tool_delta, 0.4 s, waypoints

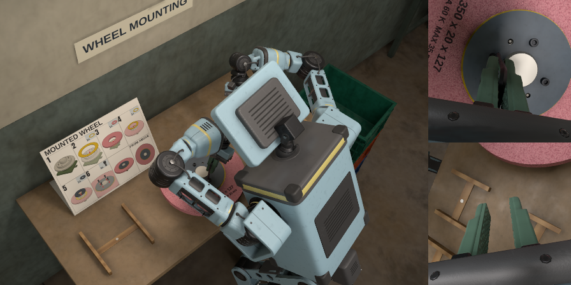R 197 1530 1253, 4 84 -54, -97 16 17, 24. L 88 1567 1003, -22 93 -29, -81 -1 58, 6. Base. Camera 1733, 5 81 58, 100 -6 0

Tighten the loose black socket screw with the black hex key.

R500500500 L501496500503500492494 B500500500
